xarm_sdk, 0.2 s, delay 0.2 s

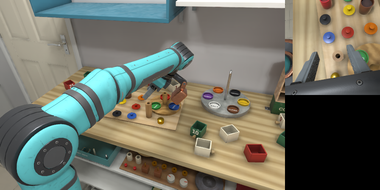R 574 -183 153, 14 57 -81, 97 -24 0, 56. Camera -154 -244 641, 82 10 -57, 8 -100 -6
arm.set_servo_cartesian([574.2, -182.9, 152.6, 180.0, -36.0, 76.4])
arm.set_gripper_position(436)

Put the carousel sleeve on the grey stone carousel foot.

arm.set_servo_cartesian([580.0, -184.0, 120.0, 180.2, -45.8, 71.0])
